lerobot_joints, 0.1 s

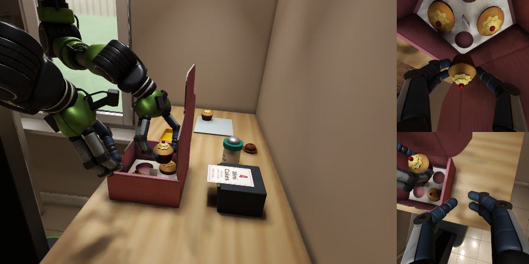R joints -1 -13 112 49 -91 62, 443 -100 163, 42 22 -88, 41 -91 -3, 20, tips 0 -19 145, 12 18 147, -12 18 147. L joints -32 -6 100 -40 -70 -81, 494 38 125, 34 -26 -90, 61 79 0, 44, tips 0 30 145, 12 -30 146, -12 -31 146. Torso joints 835. Base. Camera 672 -443 418, -17 89 -42, 97 22 8
{"right_j1.pos": -1.4, "right_j2.pos": -12.9, "right_j3.pos": 111.7, "right_j4.pos": 48.8, "right_j5.pos": -91.4, "right_j6.pos": 62.0, "right_grip.pos": 16, "right_thumb_x.pos": 0.0, "right_thumb_y.pos": -18.8, "right_thumb_z.pos": 145.4, "right_index_x.pos": 11.5, "right_index_y.pos": 17.9, "right_index_z.pos": 146.6, "right_middle_x.pos": -11.5, "right_middle_y.pos": 18.0, "right_middle_z.pos": 146.6, "left_j1.pos": -31.6, "left_j2.pos": -5.6, "left_j3.pos": 99.9, "left_j4.pos": -40.1, "left_j5.pos": -70.3, "left_j6.pos": -80.6, "left_grip.pos": 35, "left_thumb_x.pos": 0.0, "left_thumb_y.pos": 30.5, "left_thumb_z.pos": 144.7, "left_index_x.pos": 11.5, "left_index_y.pos": -29.5, "left_index_z.pos": 146.0, "left_middle_x.pos": -11.5, "left_middle_y.pos": -30.7, "left_middle_z.pos": 146.1, "t1.pos": 835.1, "forward.pos": 0.0, "left.pos": 0.0, "turn_left.pos": 0.0}

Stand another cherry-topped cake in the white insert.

{"right_j1.pos": -1.4, "right_j2.pos": -12.9, "right_j3.pos": 111.7, "right_j4.pos": 48.8, "right_j5.pos": -91.4, "right_j6.pos": 62.0, "right_grip.pos": 15, "right_thumb_x.pos": 0.0, "right_thumb_y.pos": -18.8, "right_thumb_z.pos": 145.4, "right_index_x.pos": 11.5, "right_index_y.pos": 18.0, "right_index_z.pos": 146.5, "right_middle_x.pos": -11.5, "right_middle_y.pos": 17.4, "right_middle_z.pos": 146.5, "left_j1.pos": -31.7, "left_j2.pos": -5.5, "left_j3.pos": 98.2, "left_j4.pos": -40.5, "left_j5.pos": -69.1, "left_j6.pos": -79.5, "left_grip.pos": 32, "left_thumb_x.pos": 0.0, "left_thumb_y.pos": 28.5, "left_thumb_z.pos": 144.4, "left_index_x.pos": 11.5, "left_index_y.pos": -27.9, "left_index_z.pos": 145.7, "left_middle_x.pos": -11.5, "left_middle_y.pos": -29.2, "left_middle_z.pos": 146.6, "t1.pos": 835.0, "forward.pos": 0.1, "left.pos": -0.1, "turn_left.pos": 0.0}
